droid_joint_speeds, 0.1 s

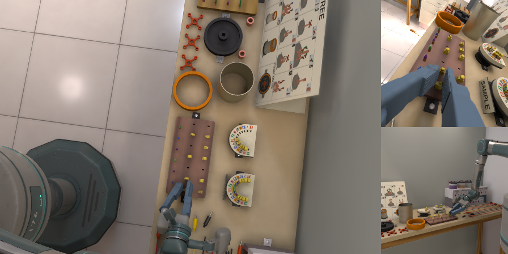R joints 9 71 95 76 61 7, 567 125 39, 5 85 -52, 99 2 14, 11. Torso joints 380. Base. Camera 559 135 1301, 0 13 -99, 99 13 1

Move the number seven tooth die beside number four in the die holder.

[0.00, 0.04, -0.02, 0.01, 0.00, -0.02, 0.90, 0.000, 0.000, 0.000, 0.00]
